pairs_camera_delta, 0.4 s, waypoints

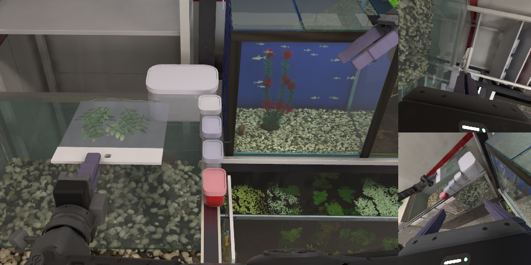R 322 -155 931, -77 59 23, 7 -27 96, 110. L -192 55 798, 2 -55 84, 1 -84 -55, 5. Camera 663, 0 -76 -65

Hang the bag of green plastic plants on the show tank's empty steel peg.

R: position x=+0 y=+0 z=+0 rotation rx=+0.0 ry=+0.0 rz=+0.1 | L: position x=+101 y=-85 z=-86 rotation rx=-16.6 ry=+0.3 rz=-15.2 grip=-5
